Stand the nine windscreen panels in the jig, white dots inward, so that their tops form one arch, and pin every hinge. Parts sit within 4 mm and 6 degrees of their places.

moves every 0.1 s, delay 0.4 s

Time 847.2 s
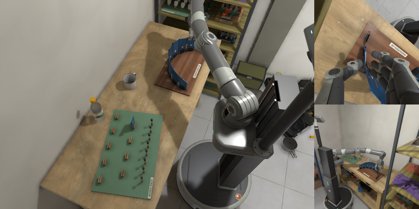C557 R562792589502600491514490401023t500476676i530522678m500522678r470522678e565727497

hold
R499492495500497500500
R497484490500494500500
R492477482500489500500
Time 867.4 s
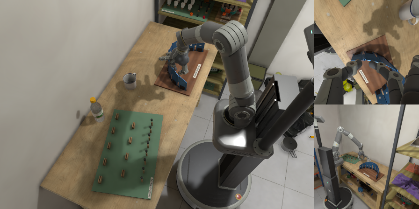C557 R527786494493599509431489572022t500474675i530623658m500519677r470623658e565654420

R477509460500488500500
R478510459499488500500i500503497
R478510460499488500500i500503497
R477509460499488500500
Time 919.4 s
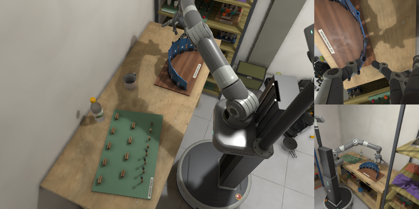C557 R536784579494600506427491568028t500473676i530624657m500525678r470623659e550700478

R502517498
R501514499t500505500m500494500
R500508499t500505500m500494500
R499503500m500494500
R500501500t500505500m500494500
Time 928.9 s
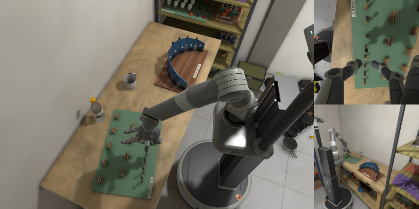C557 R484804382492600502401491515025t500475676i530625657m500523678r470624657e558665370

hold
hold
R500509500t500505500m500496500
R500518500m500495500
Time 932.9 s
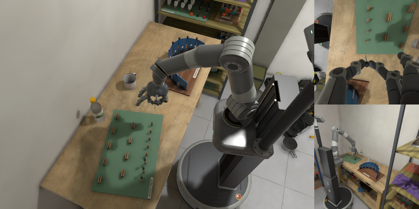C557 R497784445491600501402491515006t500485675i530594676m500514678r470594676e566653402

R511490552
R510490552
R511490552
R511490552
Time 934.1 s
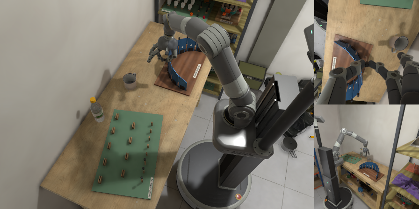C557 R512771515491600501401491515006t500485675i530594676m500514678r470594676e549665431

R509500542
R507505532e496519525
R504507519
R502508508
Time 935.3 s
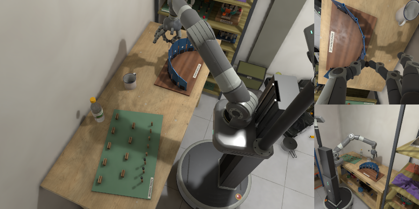C557 R519772551491600502401491514006t500485675i530594676m500514678r470594676e545680456

R500501500
R500503500
R501507499500500501500
R501510499
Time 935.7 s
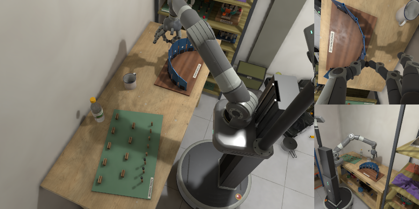C557 R519772551491600502401491515006t500485675i530594676m500514678r470594676e545680456

R500513500
R500518500
R500521500
R500522500
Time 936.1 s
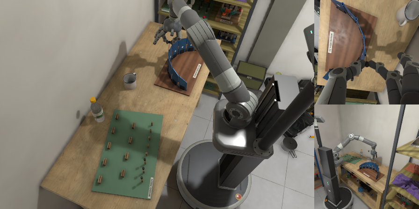C557 R519775551490599502402490515006t500485675i530594676m500514678r470594676e545680456

R500522500
R500519500m500473487
R500513500
R500506500
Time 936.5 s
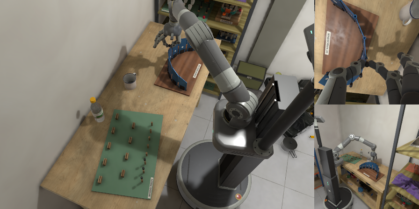C557 R519784551490600502402490514006t500485675i530594676m500514678r470594676e544683458

hold
hold
Rt500511496m500479491
R500500500t500504499m500493498
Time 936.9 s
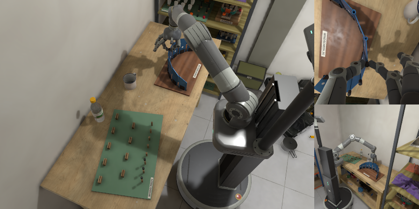C557 R519790551490600502402490515006t500486675i530594676m500515678r470594676e543685459

Rt500499500m500501500
R500500500t500498500m500502500
Rt500496500m500502499
R500499500t500495500m500503499
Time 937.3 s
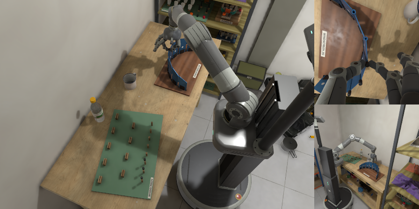C557 R519790551490599502402490515007t500485675i530594676m500515678r470594676e543685459

R500497500t500491500i500514492m500506499r500514493
R500495500t500493500i500520489m500505500r500517491
R500491500i500522487r500521488
R500485499i500515490r500515490
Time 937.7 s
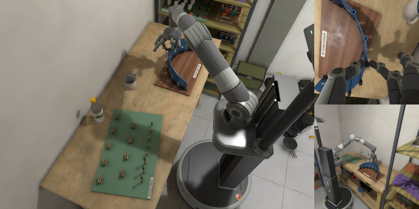C557 R519790551490599502402490514013t500482675i530594676m500518678r470594676e543685459

R499470495i500512491r500512491e502489490
R497458488r500509493
R495461475i500505495r500507495
R493471464i500502498
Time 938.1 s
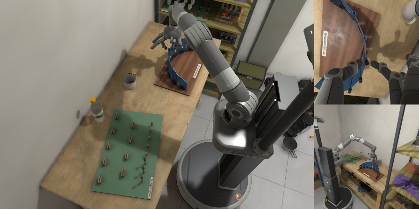C557 R519786551490599502402490515024t500476675i530616664m500523678r470615665e544683458

R491484454
R489495448
R489503446i500505496e506482462
R489507447e506485464
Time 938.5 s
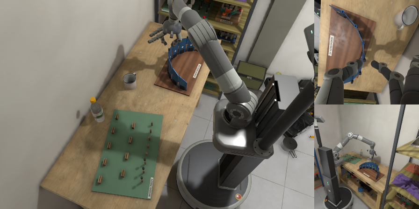C557 R517770541490599502402489515024t500475675i530622660m500523678r470624657e546673447

R488510447499500499500i500503497
R489511447
R490511447
R489511447
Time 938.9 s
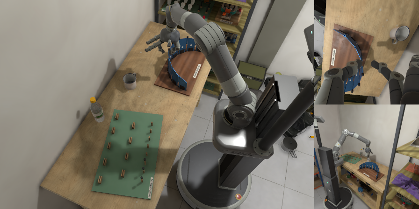C557 R512770517490599502402489514024t500475675i530624658m500523678r470624657e550664430

R489511447
R489511447e512492477
R489511447
R489511447
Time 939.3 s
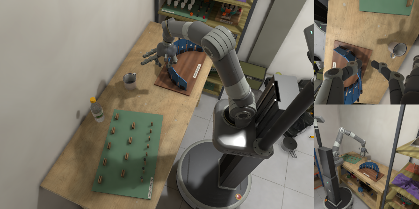C557 R507775493490599502402490515024t500475675i530625657m500523678r470624657e557658417

R489511448
R490511448
R489510447
R489511447e504500483
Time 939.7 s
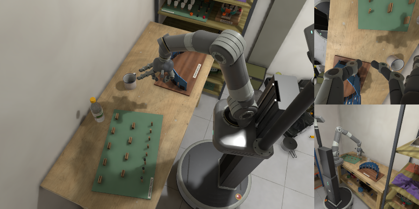C557 R502780470490600502402490515024t500475675i530625657m500523678r470624657e562654408

R489511447e501501482
R489511447e500502482
R490511448
R490511448
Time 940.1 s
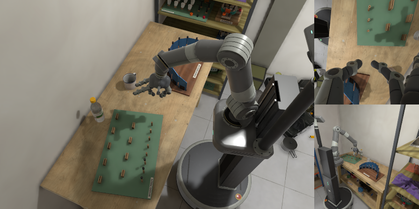C557 R497785446491600502402490515024t500475675i530625657m500523678r470624657e566653401

R489510448
R489510447
R489511447
R489511447499500500500e494510474
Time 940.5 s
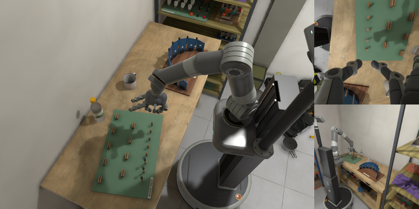C557 R492790422491600502402491515024t500475675i530625657m500523678r470624657e566655392

R489512448e493512472
R489512448
R490513449
R490515452
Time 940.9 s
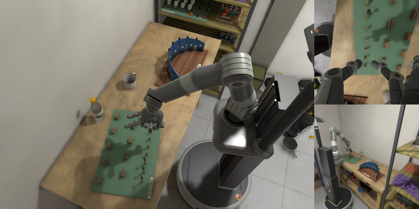C557 R488795399491600502402491515024t500475675i530625657m500523678r470624657e563658381

R492516460
R494515469
R496513482
R498510492
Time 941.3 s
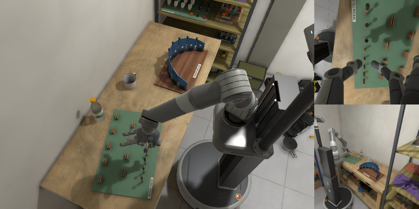C557 R483801376491600502402491515024t500475675i530625657m500523678r470624657e560664369

R499506498
hold
hold
hold
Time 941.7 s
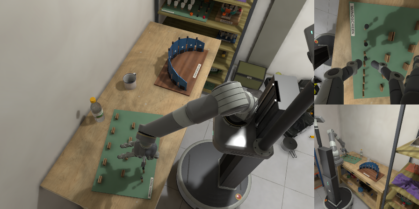C557 R481807366491600502402491515024t500475675i530625657m500523678r470624657e557669363

R501508500t500503500m500496500
R501517501500499500500m500495500
R500516501t500504501e491509495
R500511501t500504501m500495500e494506496
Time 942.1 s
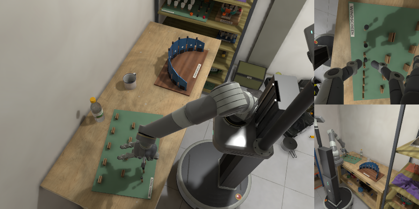C557 R481808366491600501402491515024t500475675i530625657m500523678r470624657e557669363

R501505500t500504500m500495500e497503498
R501502500t500505500m500495500
Rt500505500m500495500
R500500500t500502500m500498500
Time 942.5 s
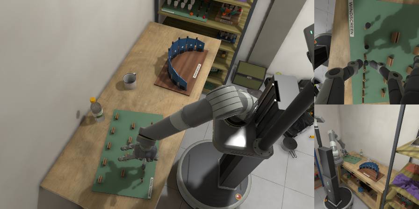C557 R481814367491600501401491514016t500479676i530625657m500518678r470624657e554672361

Rt500505498i500497503m500490496r500499501
R500498500t500511495i500493506m500481491r500495504
R500491500t500516492m500474486r500492507
R500482500i500493506m500475488r500492506
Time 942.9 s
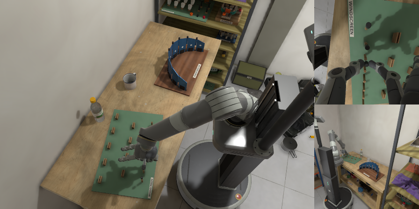C557 R481815367491600501401491514009t500482676i530625657m500515679r470624657e553672361

R500473501t500516493i500492506m500475488r500492506
R500469501i500492506r500492506
R500479500i500492506r500492505
Ri500492505r500492505
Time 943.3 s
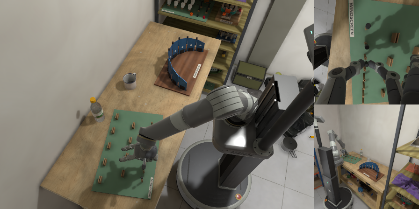C557 R481811366491600501401491514006t500484675i530619662m500513677r470618663e556670362

Ri500493505r500492505
Ri500496502r500492505
R500499501i500497502r500492504
R501494505i500501499r500495502
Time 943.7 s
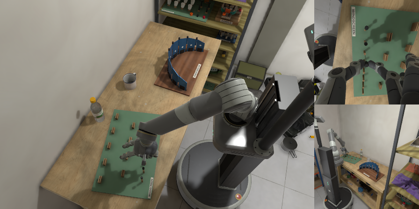C557 R481802367491600501401491514006t500484675i530610669m500513677r470608670e561666365

R502489511
R506486525r500496502
R509485539
R510486547
